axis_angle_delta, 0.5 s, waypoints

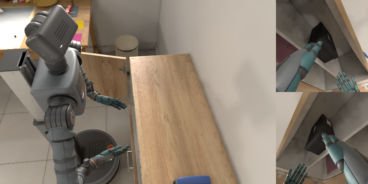R 203 -96 668, 22 97 -3, 96 -22 -17, 28, tips 55 104 74, 27 143 97, 4 150 106, -18 145 97, -40 124 84. L 204 95 669, 22 -98 -2, -96 -22 17, 29, tips 56 -104 75, 26 -143 97, 4 -153 102, -18 -145 97, -40 -123 85. Camera 293 -569 1714, 7 60 -79, 99 -10 1

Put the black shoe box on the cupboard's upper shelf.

done
